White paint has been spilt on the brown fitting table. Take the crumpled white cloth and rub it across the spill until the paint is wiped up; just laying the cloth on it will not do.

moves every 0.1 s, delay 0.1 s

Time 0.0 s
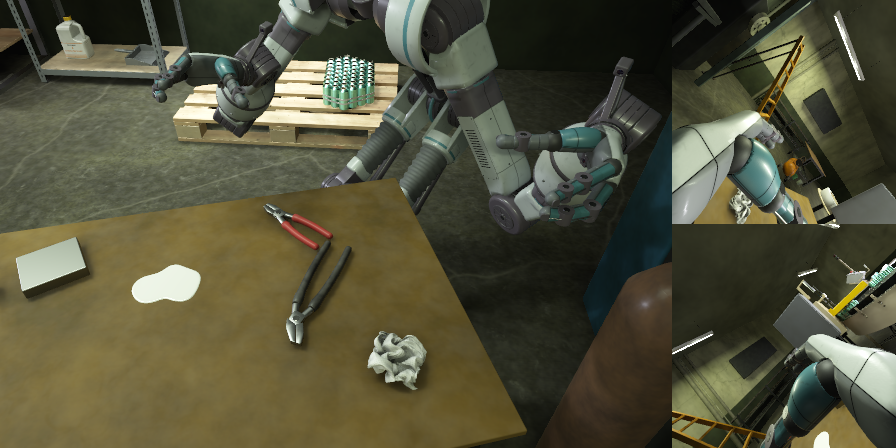C541 R438605462516505401406470483119t521486652i530630654m506630655e420689598 L566600391402501481481497598119t521513652i530370654m506370654e612696490

hold
R504502494501498501500
R510504484503496502500
R517507472506493502500e488488478
R523509463509491503500e482482471
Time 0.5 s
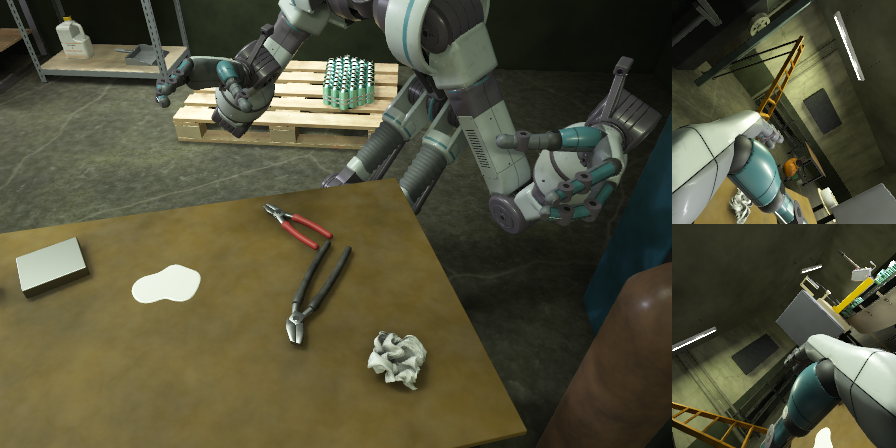C541 R442607456521509403408469477119t521486652i530630654m506630655e418687593 L566600391402501481481497598119t521513652i530370654m506370654e612696490

R526510458510489504500e481478466
R527511456510489505500e482477464
R527512456510488505500e483475464
R528512456510488505500e485474463
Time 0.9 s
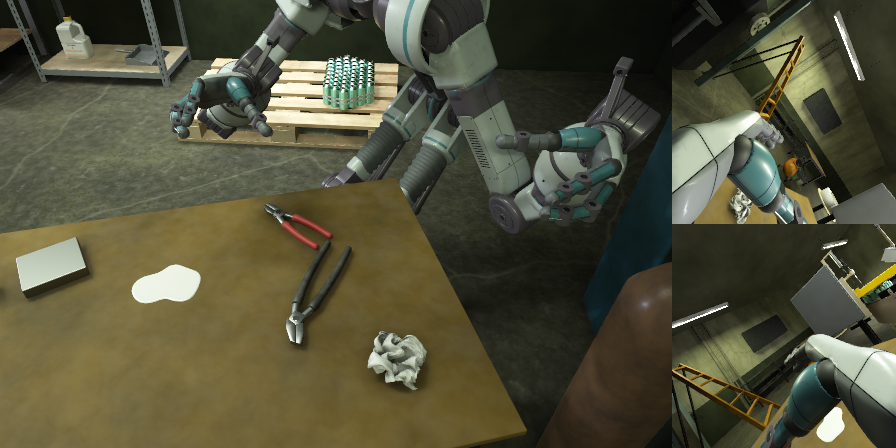C541 R454612438535524409415468459119t521486652i530630654m506630655e412678578 L565600391402501481481497598119t521513652i530370654m506370654e612696490

R527512457510488504500e486472462
R528512456510489504500e488471461 L500500500
R528513456510489504500e491469460
R528513456510489505500
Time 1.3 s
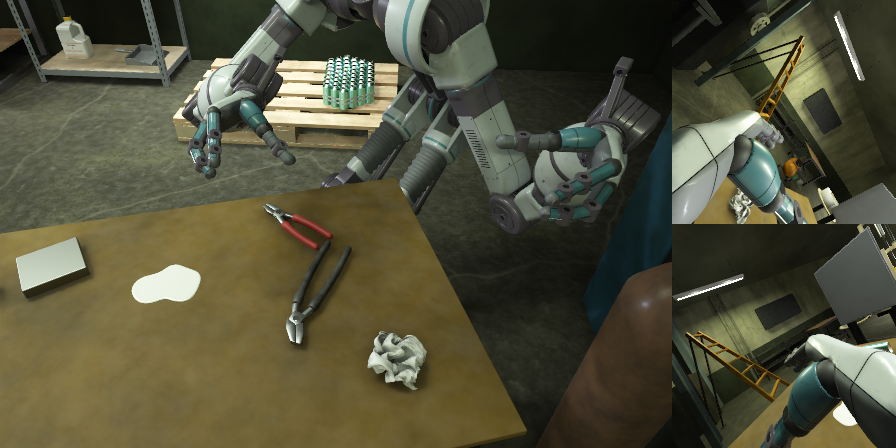C541 R464617423545537419423469443119t521486652i530630654m506630655e408670566 L565600391402501481481497598119t521513652i530370654m506370654e612696490

R527514457511488505500
R528515456510488504500e497466459
R527516456510489504500e500465460
R527517457510489505500e504465459
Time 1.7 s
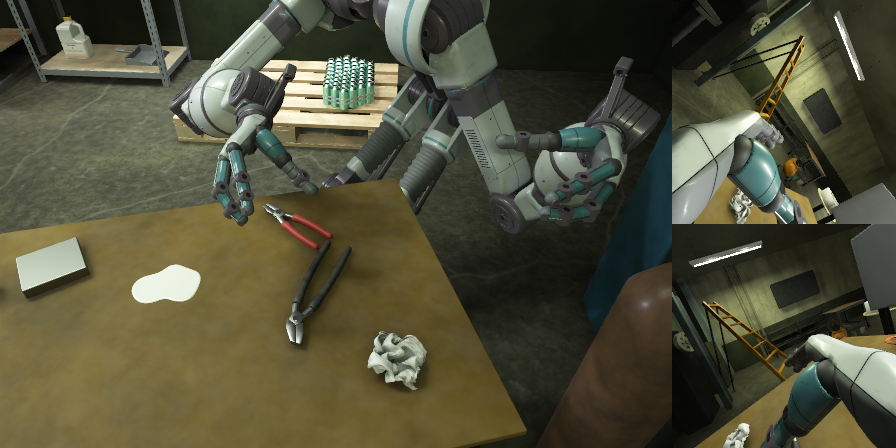C541 R477624405555551434436474428119t521486652i530630654m506630655e407657549 L565600391402501481481497598119t521513652i530370654m506370654e612696490

R527517458510489505500e507465459
R528520458510489504500e511466459
R526522460509489504500e514468462
R524523464509490504500e511460465
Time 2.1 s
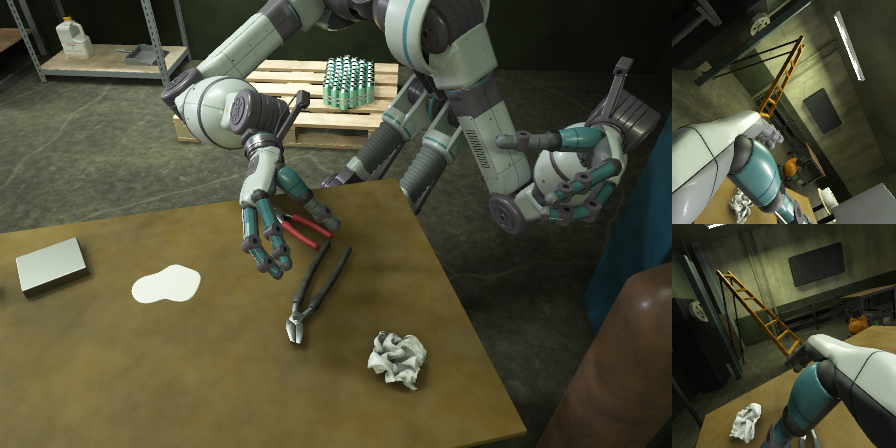C541 R490634386561564453452483414119t521486652i530630654m506630655e411639529 L565600391402501481481497598119t521513652i530370654m506370654e612696489

R519523473507492504500e505455472
R513520482506494503500e501458480
R506515491e500472489
R501507496502499501500e499487496
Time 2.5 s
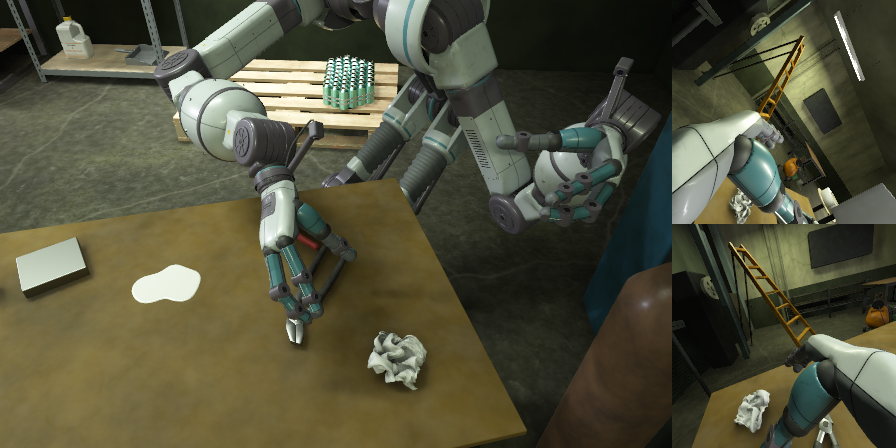C541 R496642378562570465461489409119t521486652i530630654m506630654e413624520 L566600391402501481481497598119t521513652i530370654m506370654e612696490

hold
R500500500500500500500
hold
R506504496e503493495
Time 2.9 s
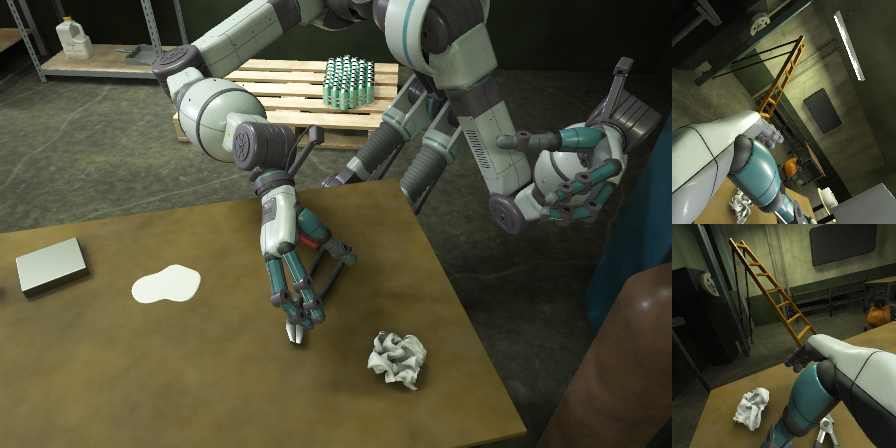C541 R496643378562570465462489408119t521486652i530630654m506630655e413623519 L566600391402501481481497598119t521513652i530370654m506370654e612696489

R514510488e509486487
R524516481500499500500e519493481
R529521477e527505479
R532523477e532512478
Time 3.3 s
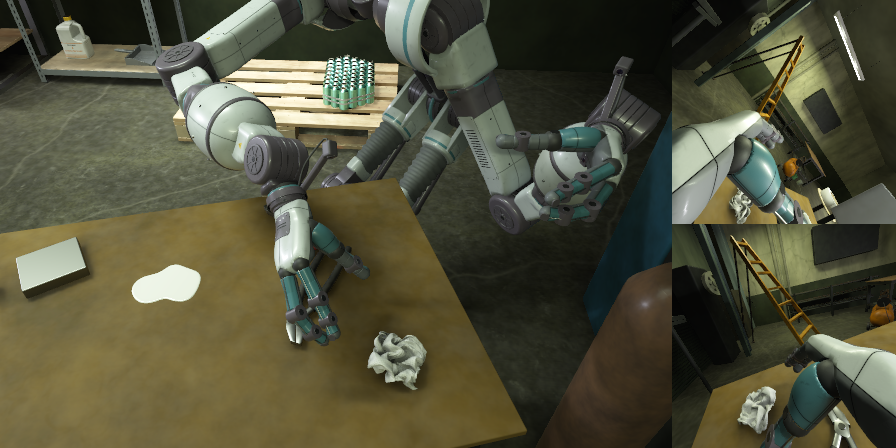C541 R503647373563570466462489408119t521486652i530630654m506630655e417620515 L565600391402501481481497598119t521513652i530370654m506370654e612696489

R531525477e534513479
R529525479499500500500
R525524483
R519521487
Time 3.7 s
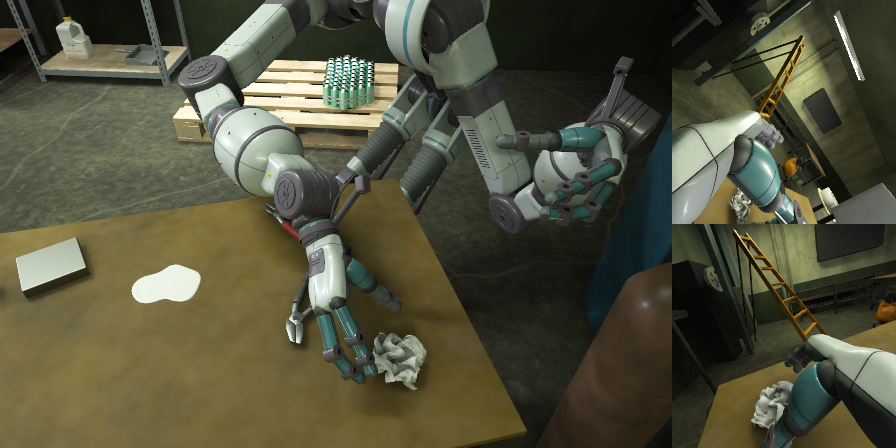C541 R516658364563570466463489408119t521486652i530630654m506630654e430624506 L566600391402501481481497598119t521513652i530370654m506370654e612696490

R513516492
R508510496500500500500
hold
hold
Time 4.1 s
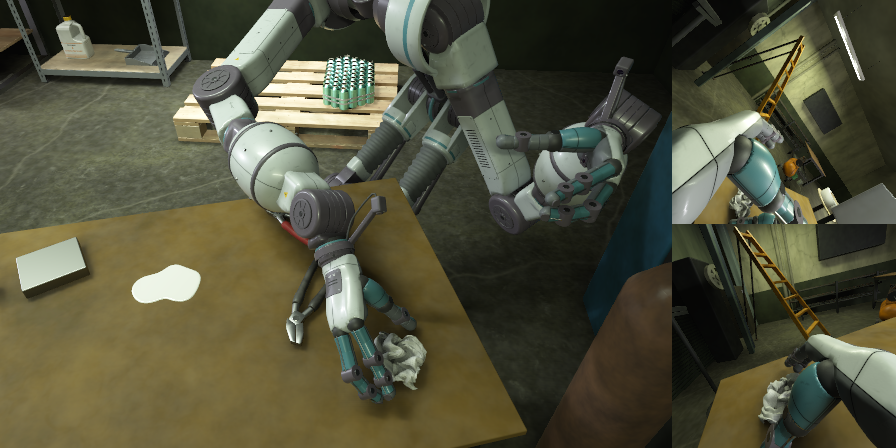C541 R521664361563570466463489408119t521486652i530630654m506630654e438629503 L566600391402501481481497598119t521513652i530370654m506370654e612696490

hold
R500500499t500502501i500498501m500498500
R501502498t500504501m500499500
R502504497t500514504i500491503m500495501
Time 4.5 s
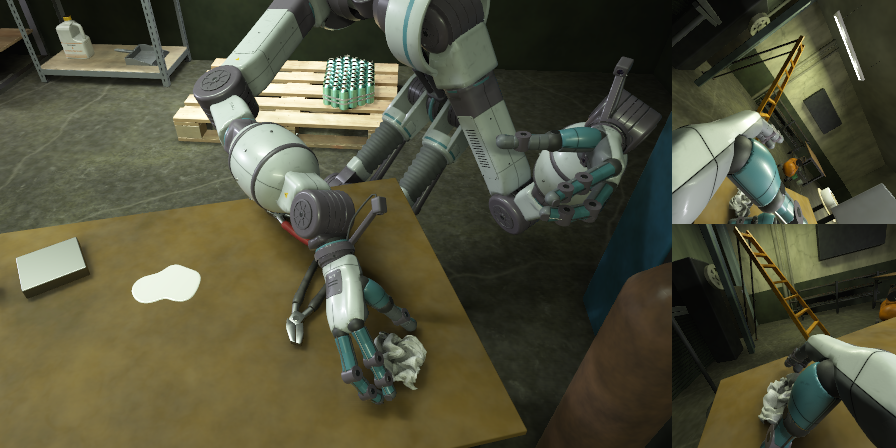C541 R521664361563570466463489408119t521488652i530628654m506629654e438629503 L565600391402501481481497598119t521513652i530370654m506370654e612696490

R500500500t499501500i500499500m500498500
Rt498500500
hold
hold
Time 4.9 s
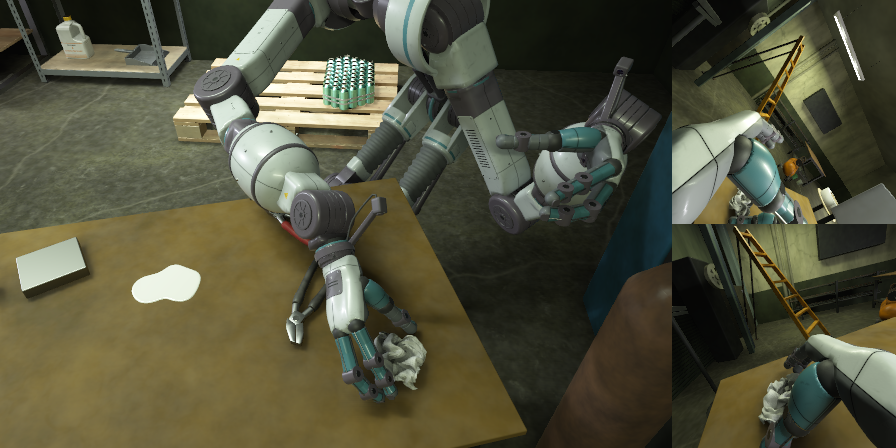C541 R521664361563570467463489408116t522490653i530626655m506627655e438629503 L565600391402501481481497598119t521513652i530370654m506370654e612696490

hold
Rt499499500
hold
R500500500
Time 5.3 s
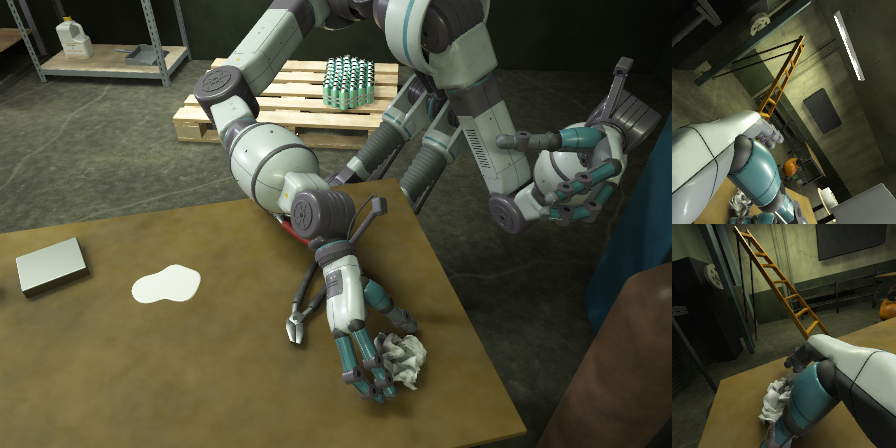C541 R521664361563570466463489408118t522489653i530627654m506627655e438629503 L565600391402501481481497598119t521513652i530370654m506370654e612696490

R500499500500501500500
R500498500
hold
Rt500501500
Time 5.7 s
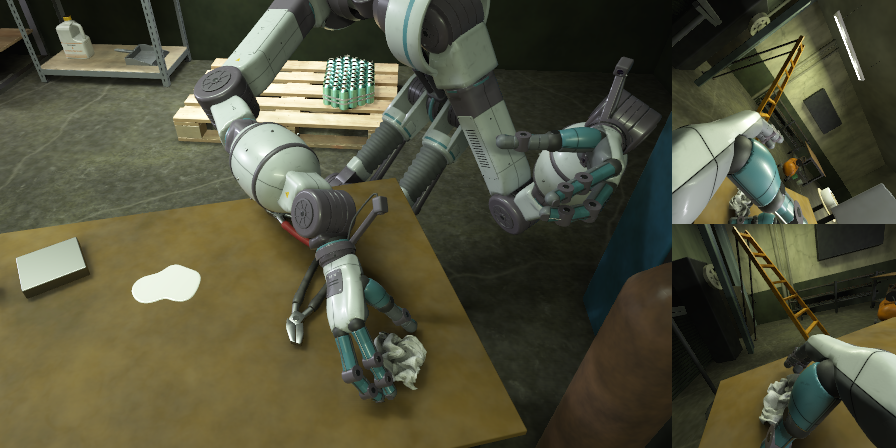C541 R521663360563570466462489408118t521489652i530627654m506627655e439629503 L566600391402501481481497598119t521513652i530370654m506370654e612696490

hold
Rt500502501i500499501
Rt500506501i500495501m500496500
Rt500509501i500491501m500493500
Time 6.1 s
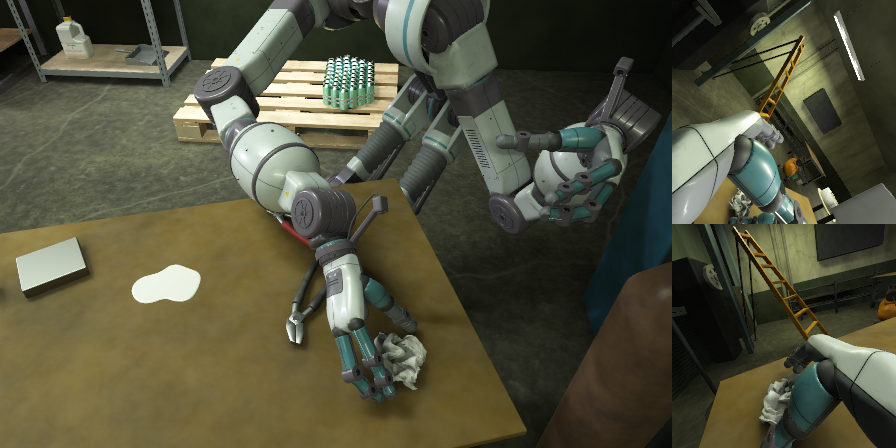C541 R521663360563570466462489408114t521491653i530625655m506626654e439629503 L565600391402501481481497598119t521513652i530370654m506370654e612696490

Rt500511500i500489500m500490500
Rt500510499i500491499m500489500
Rt500509499i500491499m500489500
Rt500510500i500491500m500489500
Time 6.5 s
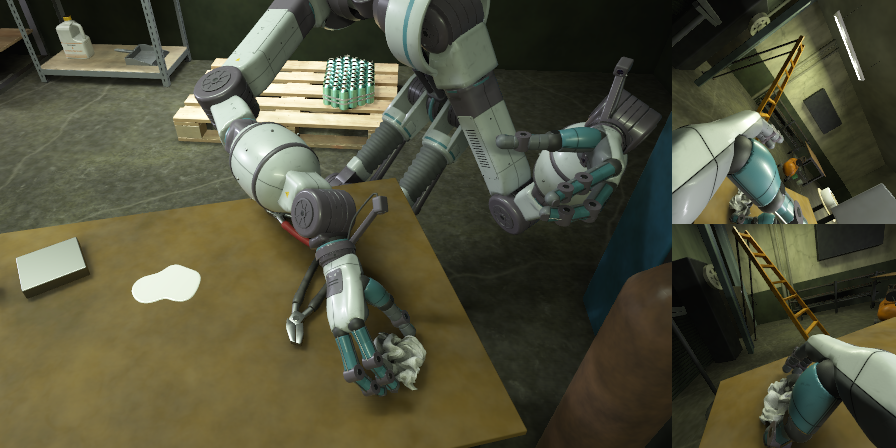C541 R521663361563570466462489408090t521503653i530613655m506615654e439629503 L565600391402501481481497598119t521513652i530370654m506370654e612696490

Rt500510500i500490500m500489500
Rt500502500i500499500m500501500
Rt501518500i500491500m500497500
Rt501533497i500482499m500492499
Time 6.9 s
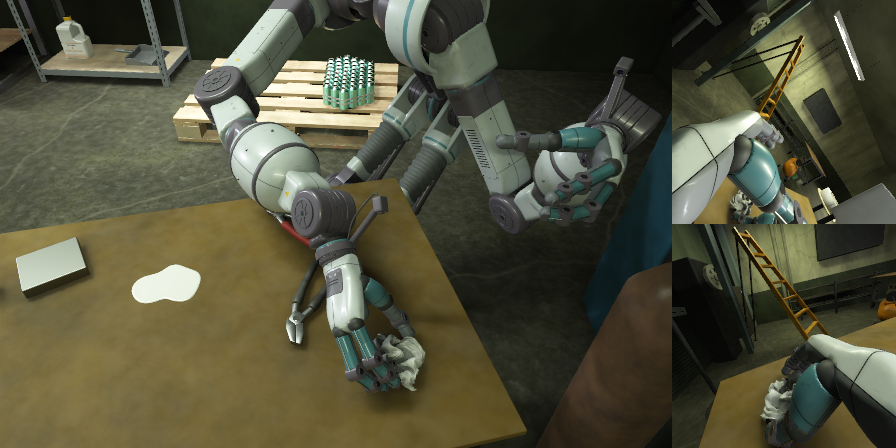C541 R521663361563570466462489408080t522508653i530608655m506609655e439629503 L565600391402501481481497598119t521513652i530370654m506370654e612696490

Rt502542494i499473498m500486498
hold
Rt503540492i499470496m500483497
hold
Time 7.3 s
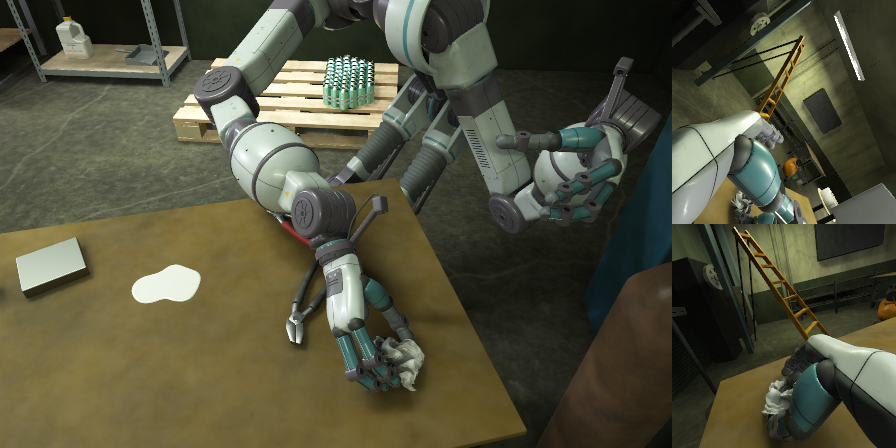C541 R521663361563570466462489408068t522516653i529604655m506606654e439629503 L565600391402501481481497598119t521513652i530370654m506370654e612696490

Rm500486498
Rt502532494i500477497m500489499
Rt501523496i501484498m500494499
Rt499514498i501490499m500497499
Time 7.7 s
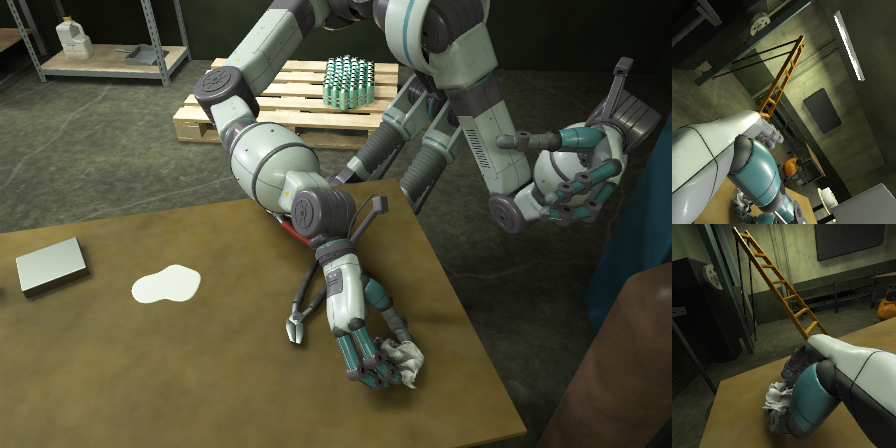C541 R521663361563570466462489408057t522522653i529599654m506601654e439629503 L565600391402501481481497598119t521513652i530370654m506370654e612696490

R497497501t499505500i501495500m499500500
R491491503500501501500t499500500i500499500m500502500
R479486508500502501500t500497500i500501500m500503500
R466483514500503500500t500503500i500494500m500495500e471493516
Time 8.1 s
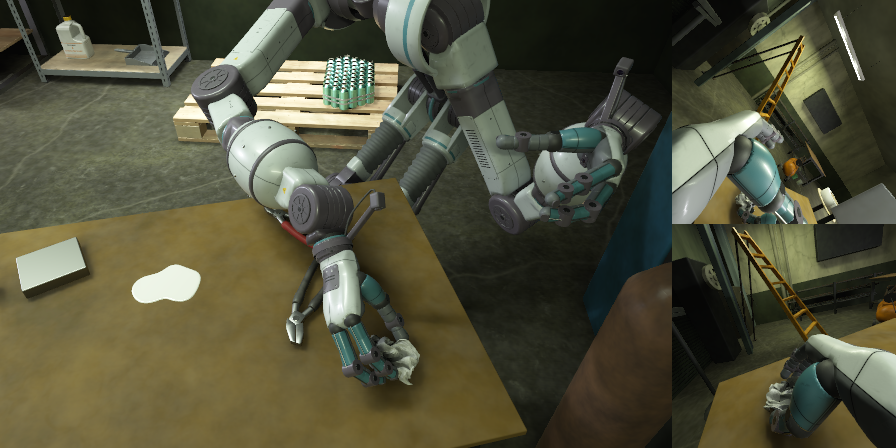C541 R519661361562570465461489408059t521522653i530599654m506602654e437629504 L566600391402501481481497598119t521513652i530370654m506370654e612696490

R457485518500503500500t500502500i500495500e464494522
R454488519500503500500i500495500m500495500e464495524
R454493519500503500500i500498500m500498500e466497525
R453493519500503500500t500503500i500499500m500499500e467496526
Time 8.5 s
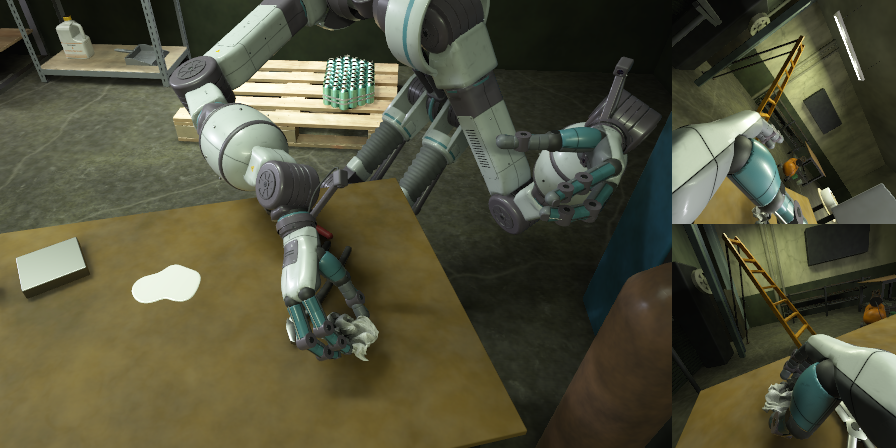C541 R501655368560570462457488411059t521519653i530597655m506600654e424627512 L566600391402501481481497598119t521513652i530370654m506370654e612696490

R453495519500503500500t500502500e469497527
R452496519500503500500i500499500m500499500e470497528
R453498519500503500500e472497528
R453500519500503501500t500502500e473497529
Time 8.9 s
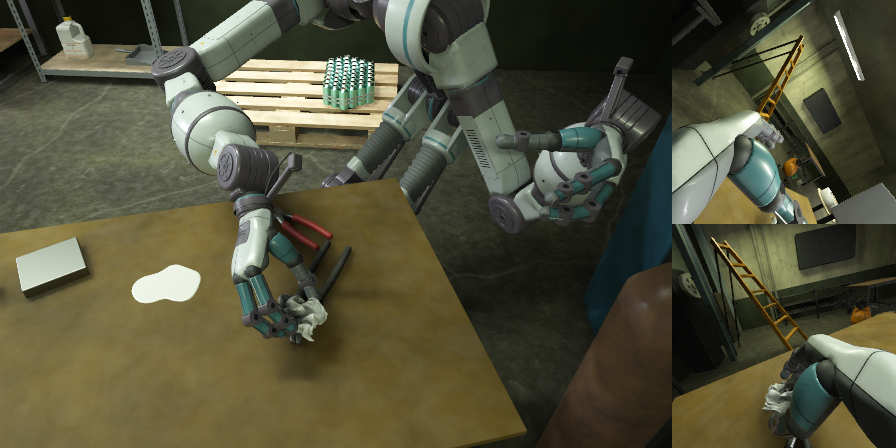C541 R478653377558570458452488413060t521518653i530598655m506600654e408626526 L565600391402501481481497598119t521513652i530370654m506370654e612696490

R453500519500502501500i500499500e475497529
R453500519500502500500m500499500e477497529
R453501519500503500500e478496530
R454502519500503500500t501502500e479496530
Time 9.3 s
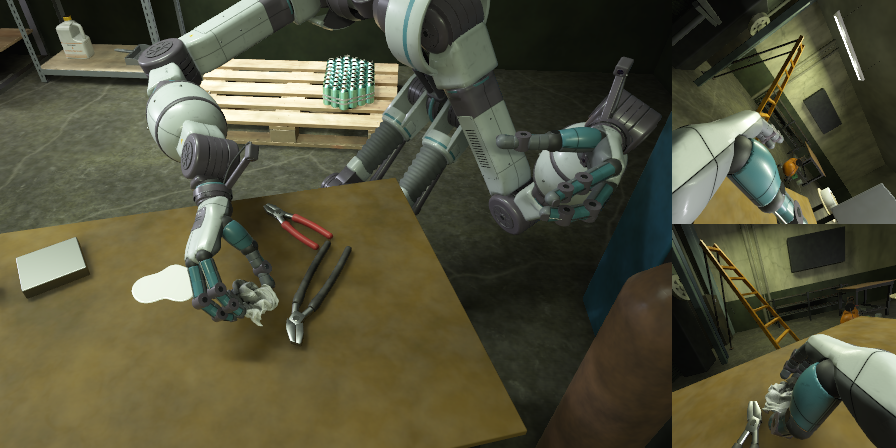C541 R458653385555571456449487415061t521518653i530598655m506600654e398625538 L565600391402501481481497598119t521513652i530370654m506370654e612696490

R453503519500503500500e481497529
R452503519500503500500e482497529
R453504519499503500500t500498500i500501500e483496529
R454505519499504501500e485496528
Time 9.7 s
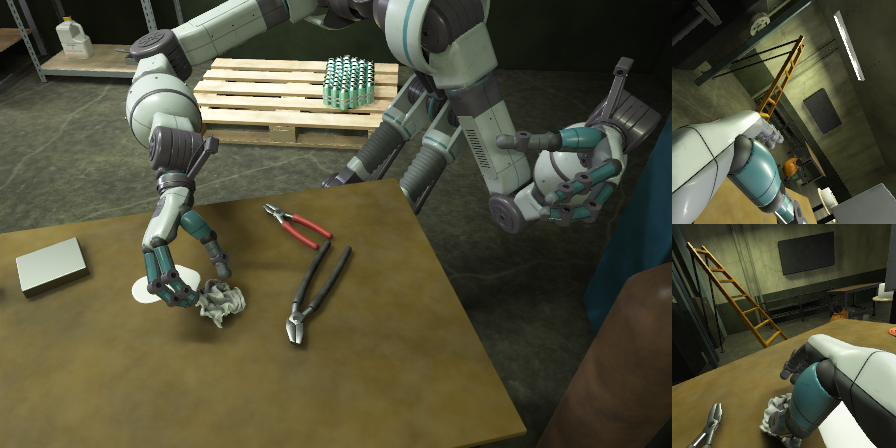C541 R438654393553570452445486418059t521519653i530597655m506599654e390623550 L565600391402501481481497598119t521513652i530370654m506370654e612696490

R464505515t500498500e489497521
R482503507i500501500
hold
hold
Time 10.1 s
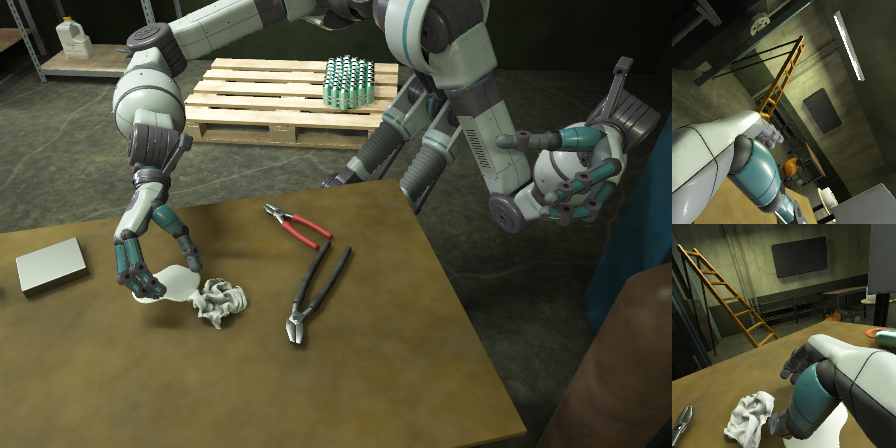C541 R429656396551570451443485419061t521518653i530598655m506599654e387623556 L565600391402501481481497598119t521513652i530370654m506370654e612696490

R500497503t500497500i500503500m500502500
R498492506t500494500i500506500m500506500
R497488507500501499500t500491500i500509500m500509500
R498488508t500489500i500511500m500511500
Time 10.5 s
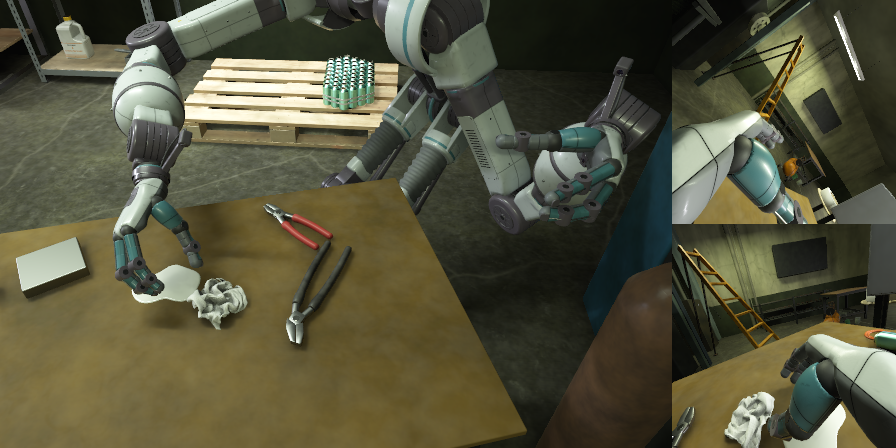C541 R428653398551570451442485420072t521512653i530604655m506605654e386622558 L565600391402501481481497598119t521513652i530370654m506370654e612696490

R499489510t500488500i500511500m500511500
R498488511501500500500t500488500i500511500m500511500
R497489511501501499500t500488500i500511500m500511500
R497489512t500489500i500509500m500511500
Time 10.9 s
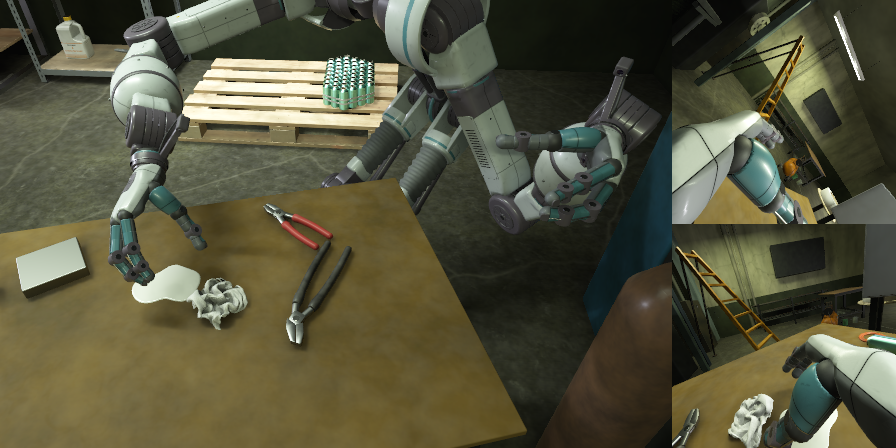C541 R427648402551570451441487420101t521497653i530619655m506619655e384620561 L565600391402501481481497598119t521513652i530370654m506370654e612696490

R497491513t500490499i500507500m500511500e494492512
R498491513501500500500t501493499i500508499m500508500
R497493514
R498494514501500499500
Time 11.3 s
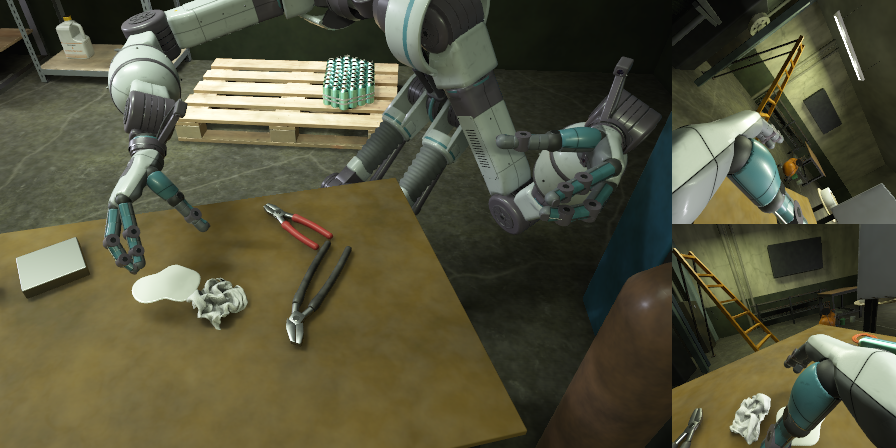C541 R426644408551570451441487420119t522488652i530628654m506630655e381617566 L566600391402501481481497598119t521513652i530370654m506370654e612696490

R497495514
R497496514500501499500
R498497512
R498498508
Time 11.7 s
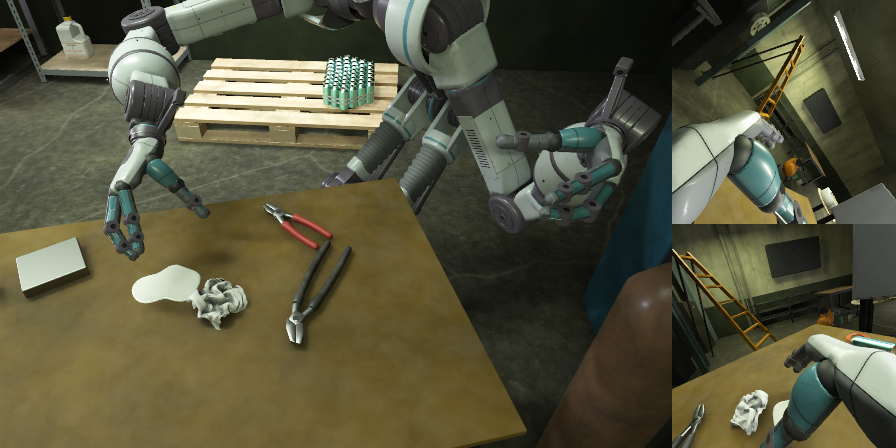C541 R425643413552570450440488421119t522487652i530628654m506630655e380617571 L565600391402501481481497598119t521513652i530370654m506370654e612696490

R498499504501500500500
hold
hold
hold
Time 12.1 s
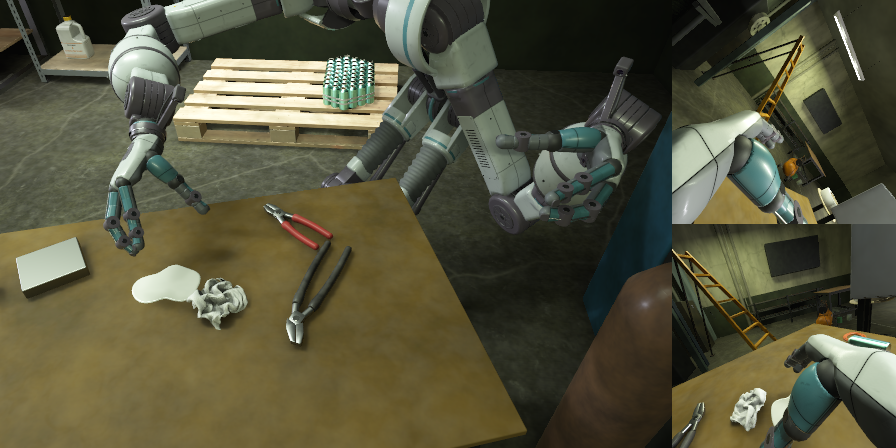C541 R424642415551570451440489421119t522487652i530628654m506630655e379617573 L565600391402501481481497598119t521513652i530370654m506370654e612696490

hold
hold
hold
hold
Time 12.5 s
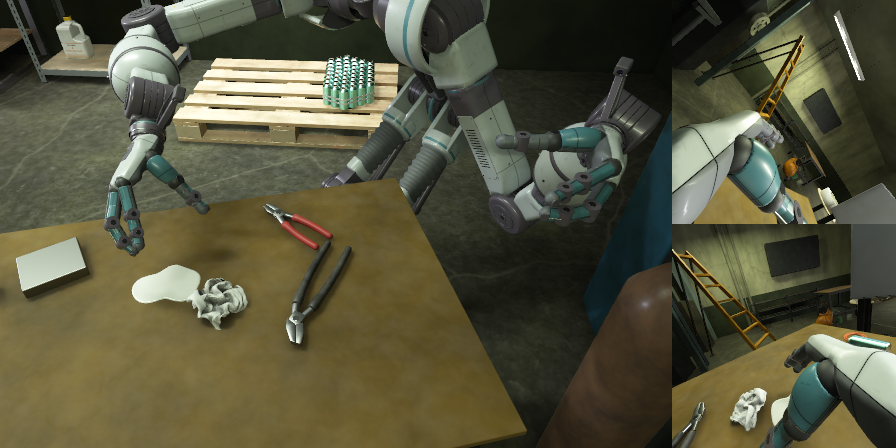C541 R424642415551570451440489421119t522487652i530628654m506630655e379617573 L565600391402501481481497598119t521513652i530370654m506370654e612696490

hold
hold
hold
hold
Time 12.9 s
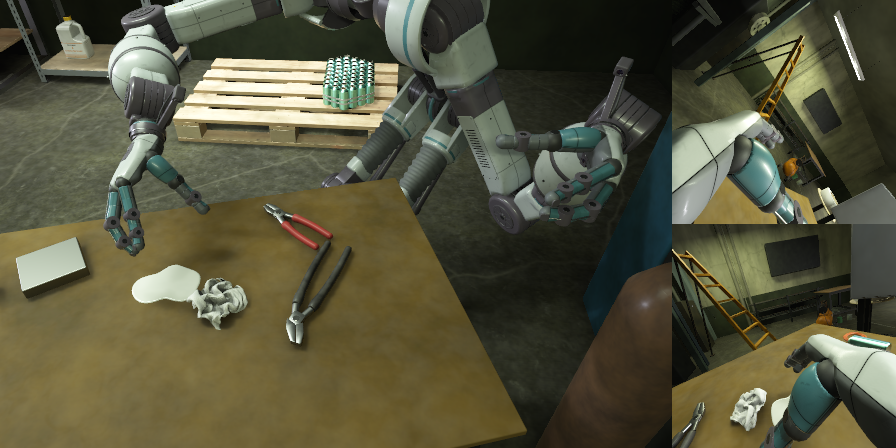C541 R424642415551570451440489421119t522487652i530628654m506630655e379617573 L565600391402501481481497598119t521513652i530370654m506370654e612696490

hold
hold
hold
hold
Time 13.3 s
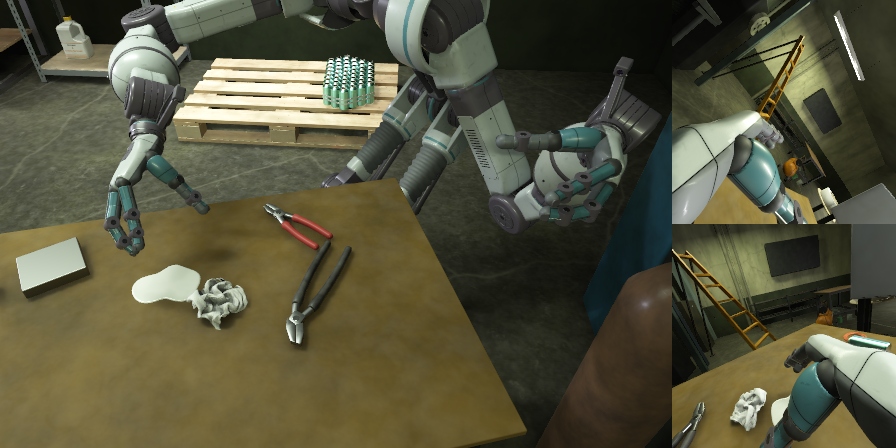C541 R424642415551570451440489421119t522487652i530628654m506630655e379617573 L565600391402501481481497598119t521513652i530370654m506370654e612696490

hold
hold
hold
hold
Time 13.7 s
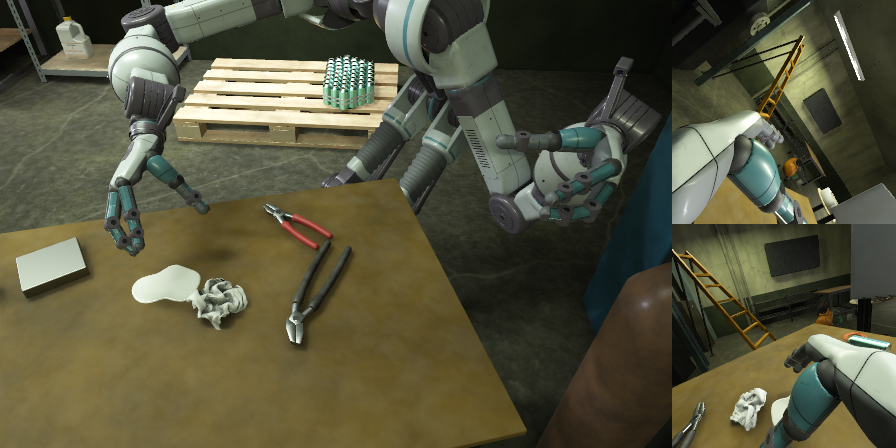C541 R425642415552570451440489421119t522487652i530628654m506630655e379617573 L565600391402501481481497598119t521513652i530370654m506370654e612696490

hold
hold
hold
hold
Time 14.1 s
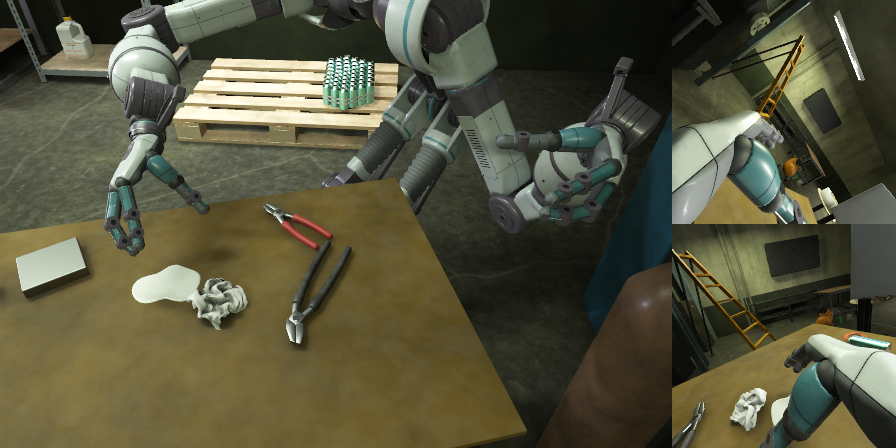C541 R425642415552570451440489421119t522487652i530628654m506630655e379617573 L565600391402501481481497598119t521513652i530370654m506370654e612696490

hold
hold
hold
hold
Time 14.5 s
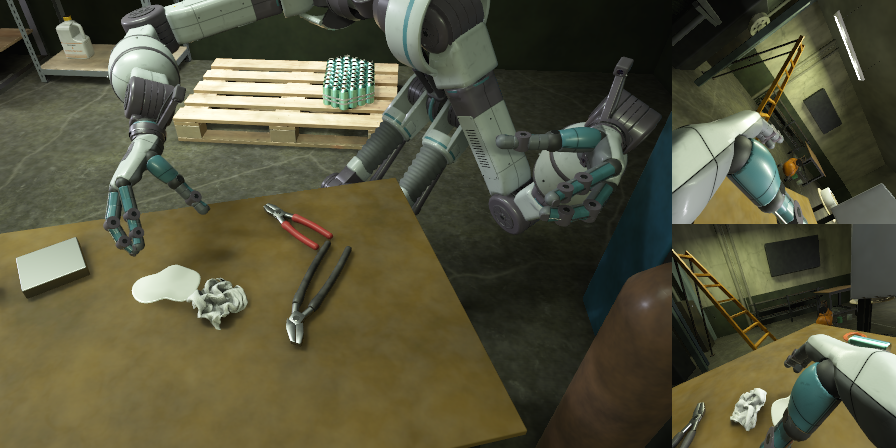C541 R424642415552570451440489421119t522487652i530628654m506630655e379617573 L565600391402501481481497598119t521513652i530370654m506370654e612696490

hold
hold
hold
hold
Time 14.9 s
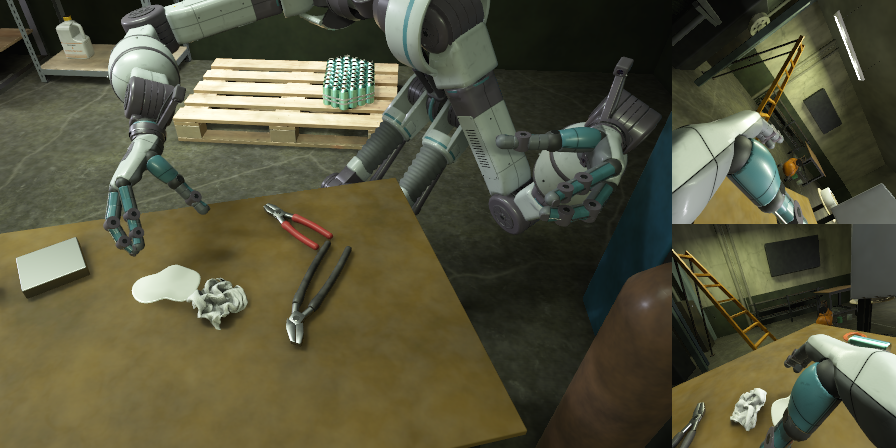C541 R424642415551570451440489421119t522487652i530628654m506630655e379617573 L565600391402501481481497598119t521513652i530370654m506370654e612696490

hold
hold
hold
hold
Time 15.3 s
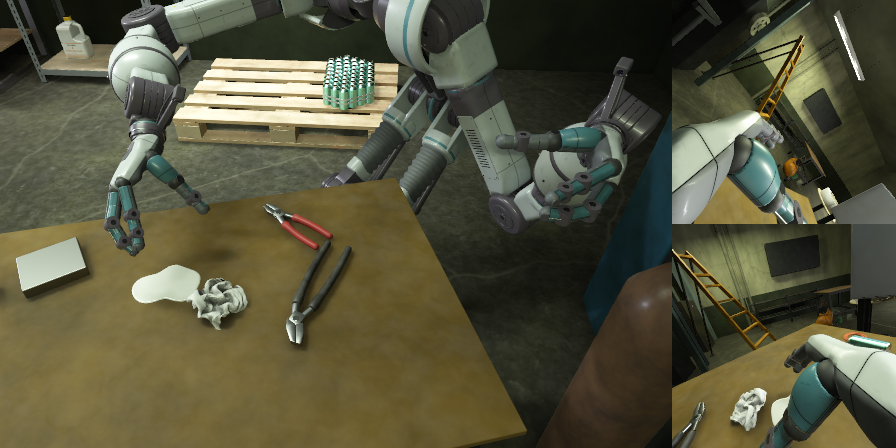C541 R424642415551570451440489421119t522487652i530628654m506630655e379617573 L565600391402501481481497598119t521513652i530370654m506370654e612696490

hold
hold
hold
hold
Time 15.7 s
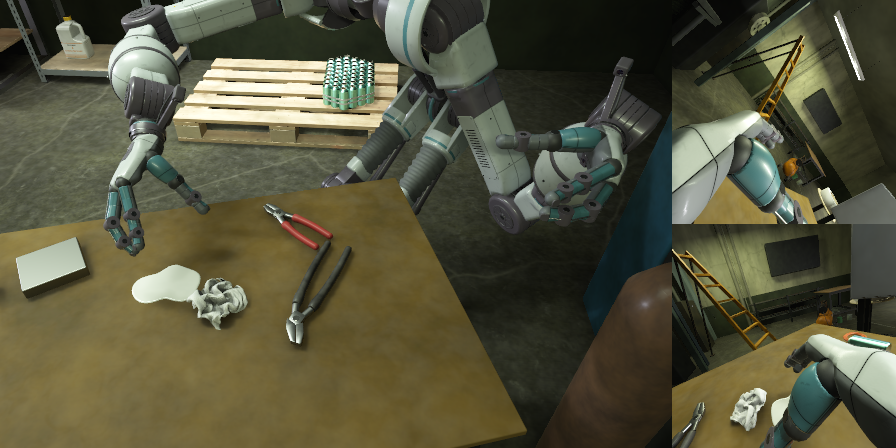C541 R424642415551570451440489421119t522487652i530628654m506630655e379617573 L565600391402501481481497598119t521513652i530370654m506370654e612696490

hold
hold
hold
hold
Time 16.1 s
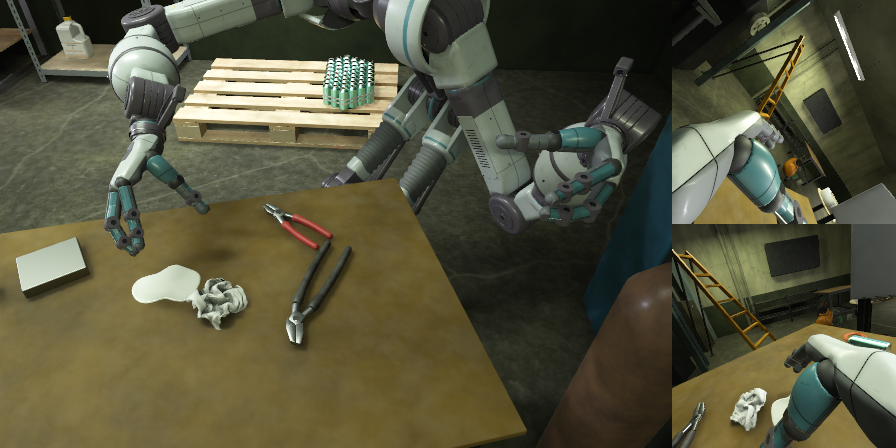C541 R424642415552570451440489421119t522487652i530628654m506630655e379617573 L565600391402501481481497598119t521513652i530370654m506370654e612696490

hold
hold
hold
hold
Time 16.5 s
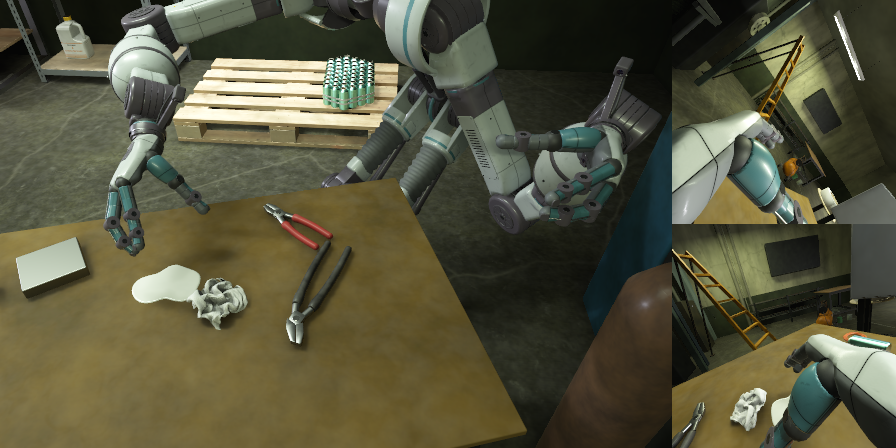C541 R424642415552570451440489421119t522487652i530628654m506630655e379617573 L565600391402501481481497598119t521513652i530370654m506370654e612696490

hold
hold
hold
hold
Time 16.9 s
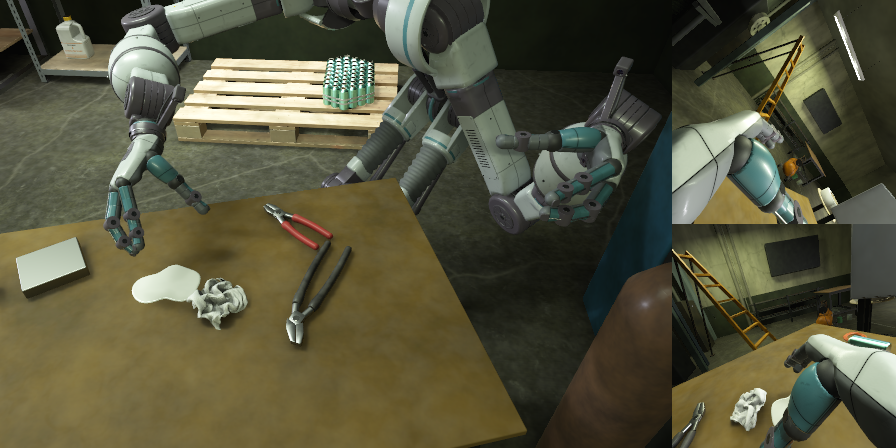C541 R424642415552570451440489421119t522487652i530628654m506630655e379617573 L565600391402501481481497598119t521513652i530370654m506370654e612696490

hold
hold
hold
hold
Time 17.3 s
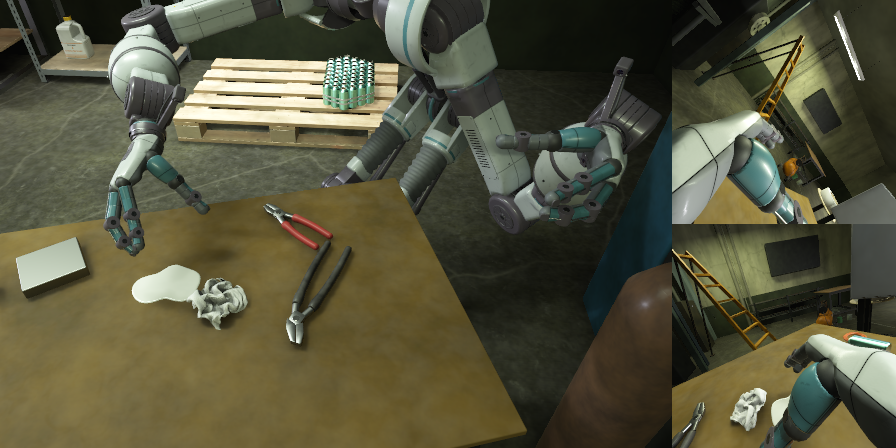C541 R424642415551570451440489421119t522487652i530628654m506630655e379617573 L565600391402501481481497598119t521513652i530370654m506370654e612696490

hold
hold
hold
hold
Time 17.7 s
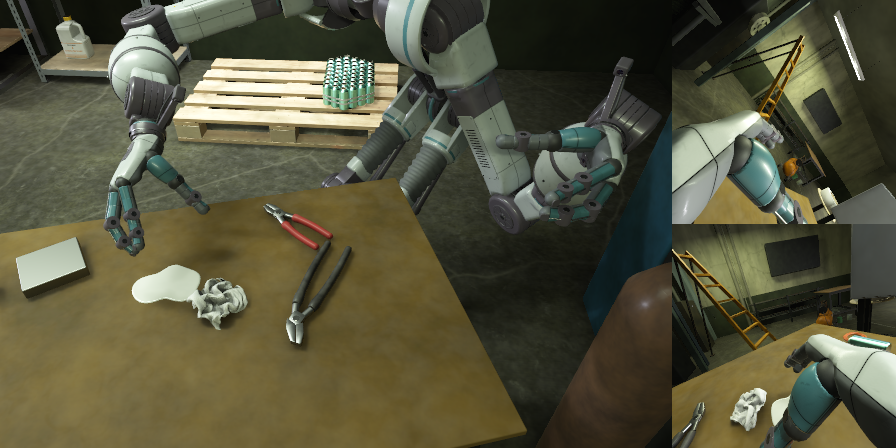C541 R424642415552570451440489421119t522487652i530628654m506630655e379617573 L565600391402501481481497598119t521513652i530370654m506370654e612696490

hold
hold
hold
R508505490e503502489
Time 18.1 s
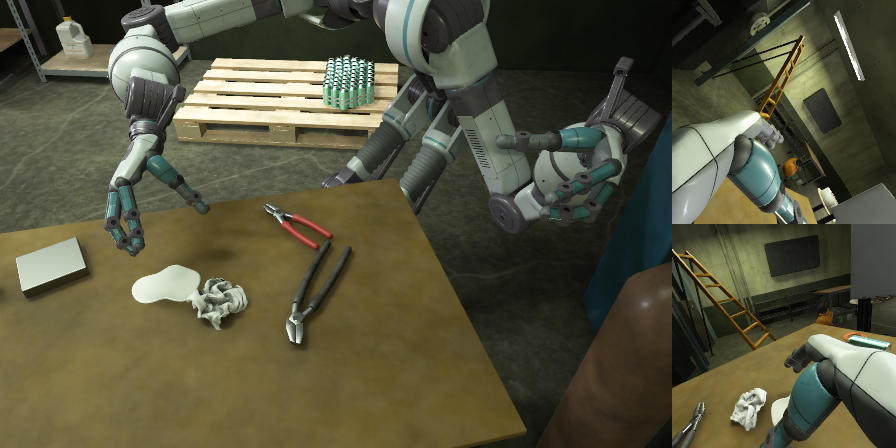C541 R424642415552570451440489421119t522487652i530628654m506630655e379617573 L565600391402501481481497598119t521513652i530370654m506370654e612696490

R517511480e508507478
R524517472e512513470
R526520470e515516468 L500501499
R527523469e518520466
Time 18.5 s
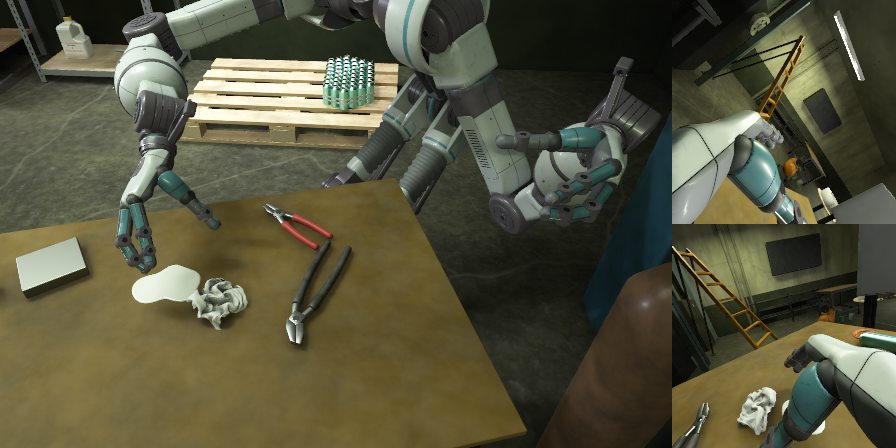C541 R433649405552570451440489421119t522487652i530628654m506630655e384621562 L565600391402501481481497598119t521513652i530370654m506370654e612696490

R527523470e519520468
R524524474e518520473
R520522478e517518478
R514519485e513515485
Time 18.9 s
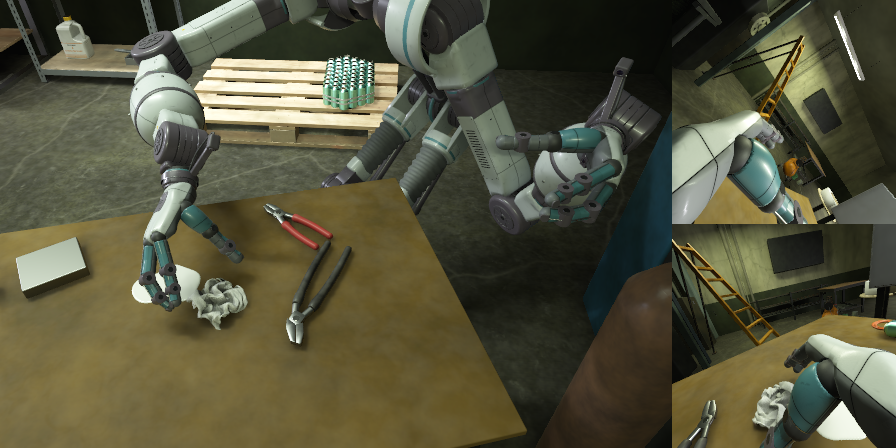C541 R443658394552570451440489421119t522487652i530628654m506630655e391628550 L566600391402501481481497598119t521513652i530370654m506370654e612696490

R509513490e509511491
R504508496e505507496
Re502502499
R500500500
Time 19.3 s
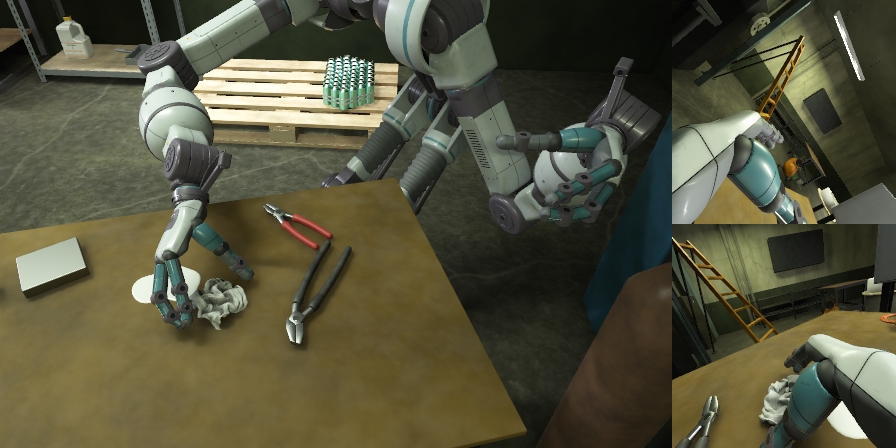C541 R446662391552570451440489421119t522487652i530628654m506630655e394631547 L566600391402501481481497598119t521513652i530370654m506370654e612696490

hold
hold
hold
hold
